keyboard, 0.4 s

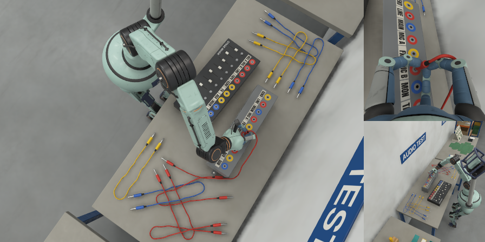R 290 1157 190, 75 55 37, 49 -8 -87, 8, tips 0 -15 132, 7 9 131, -4 8 131. Base. Camera 2143, 0 98 21, 100 0 0

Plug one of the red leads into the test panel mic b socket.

> f22 k4 j9 z4 thumb 0 1 0 index -1 0 0 middle 1 0 -1
